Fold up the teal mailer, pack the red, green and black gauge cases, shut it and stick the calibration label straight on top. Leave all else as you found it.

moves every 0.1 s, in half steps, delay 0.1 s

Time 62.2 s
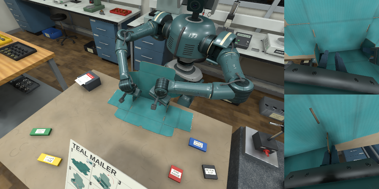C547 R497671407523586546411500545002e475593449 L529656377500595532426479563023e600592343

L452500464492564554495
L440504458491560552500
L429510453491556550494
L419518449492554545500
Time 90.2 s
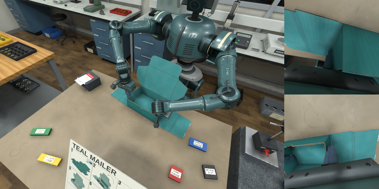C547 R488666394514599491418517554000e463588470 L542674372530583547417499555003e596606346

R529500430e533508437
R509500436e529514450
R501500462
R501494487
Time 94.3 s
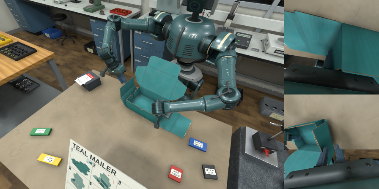C547 R480647409541591495423538551028e458585487 L542674372529582548416498554003e597607346

R546512470504496490500
R539516474506496491522
R529524481506496494500
R521534484506498497509
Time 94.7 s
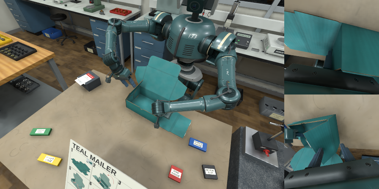C547 R490648402549587500424542550060e460587477 L542674372529583548416498554003e597607346

R520546486510496498500
R521558487516494501488
R513562493523496511500
R506560500526496520479
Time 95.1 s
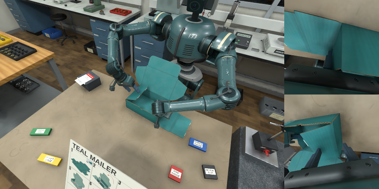C547 R495657399550586508423540550067e463592468 L542674372529583548416498554003e597607346

R503552506527496524500
R502550513530498527492
R504552518529498528500
R507548518523498525492
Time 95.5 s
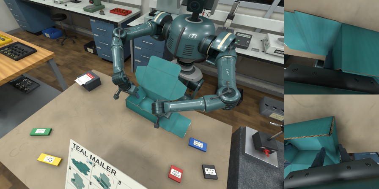C547 R496668400535590527418516555042e470594456 L542674372530583548416498555003e596607346

R502530516514500517500
R497510509504500507490
R493500507501500501491
R492496506500500500490
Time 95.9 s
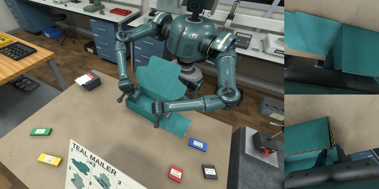C547 R497675403524590536417500555029e474596451 L542674372530583548416498555003e596607346

R492496506
R489496506501500501490
R489496506503498503490
R489496506501498504490
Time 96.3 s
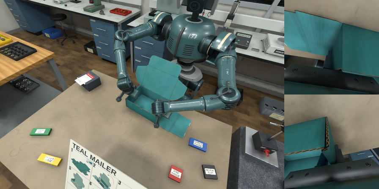C547 R495674403526590536417502555019e472595453 L541674372529583548416498555003e596607346

L501502499499498499500
hold
R497498503501500501500
R497498503501500501495
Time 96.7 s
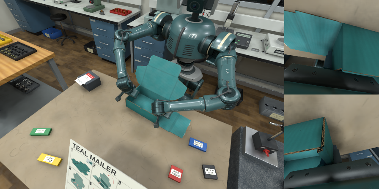C547 R494673404525590536417500555011e472595453 L541674372529583548416498555003e596607346

R496498501500500500495
R497498500500498500495
hold
hold
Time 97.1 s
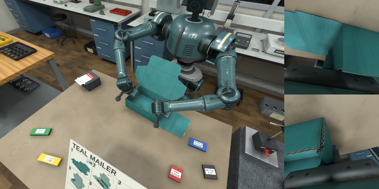C547 R494673404524590537417499555009e472595453 L541674373529583548416498554003e596607346

R500512500
R500524500
R500530500
R500540503
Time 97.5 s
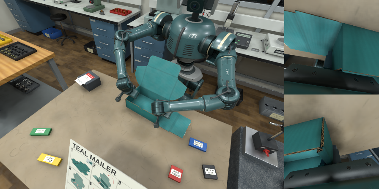C547 R494674404524590537416500555009e473595453 L542674373530583548416499554003e596607346

hold
R500538503
hold
hold
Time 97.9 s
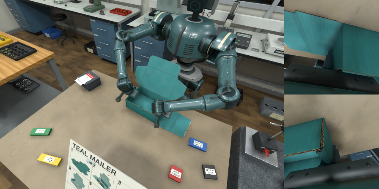C547 R494675404524590537416500555009e473596452 L542674373530583548416499554003e596607346

R500538503500500500509
R500536503
R500518503
R503496506504500496509
R503494506
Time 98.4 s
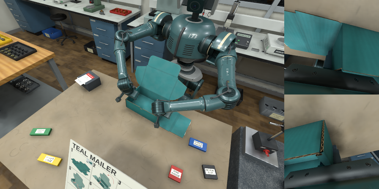C547 R494676403522591534417500555010e472596453 L542674373530583548416499554003e596607346

R501496504
hold
hold
R499500501501498499490 L500500497499500501510
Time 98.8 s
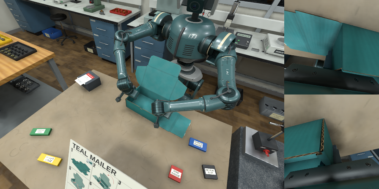C547 R494675404524590536417500556010e472596453 L542674372530583548416499555003e596607346

L499498496499500501513
L499496496
L496492496500498500505
L490476487
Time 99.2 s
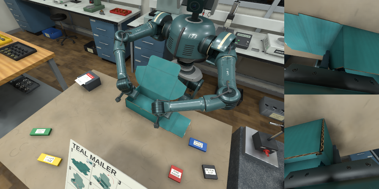C547 R494675404524590536417500555009e472596453 L541673372529583547416499555018e597606346

L483458478496500501500
L477460475479502513500
L470470482461502526512
L458486500458500537500
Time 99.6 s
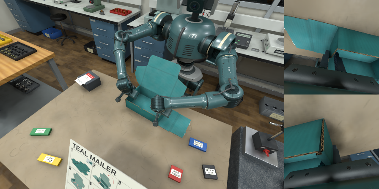C547 R494675404524590536417500555009e472596453 L537666367524589538416499555023e596602345

L442496516462498547500
L435502512471496547500
L433500496478496543500e507494499
L443500481488496527500e493494501
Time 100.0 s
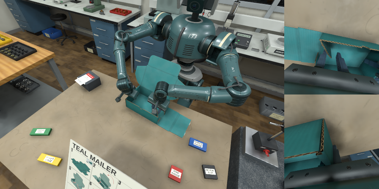C547 R494675404524590536417500555009e472596453 L525665369493599514417487554030e600597344

L454500472
L473500479499500501500
L491496494
L503478503
